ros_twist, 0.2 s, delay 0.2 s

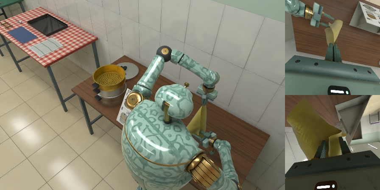R 392 58 187, -6 94 -34, -100 -6 0, 40. L 434 94 439, 0 -1 -100, -23 97 -1, 2. Base. Camera -405 -419 1462, 41 56 -72, 80 -59 -1

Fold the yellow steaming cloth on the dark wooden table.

right_twist: {linear: {x: 0.002, y: 0.002, z: -0.002}, angular: {x: 0.00, y: 0.00, z: 0.00}}
right_gripper: {position: 0.000}
left_twist: {linear: {x: 0.000, y: 0.000, z: 0.000}, angular: {x: 0.00, y: 0.00, z: 0.00}}
left_gripper: {position: 0.004}
cmd_vel: {linear: {x: 0.000, y: 0.000}, angular: {z: 0.00}}
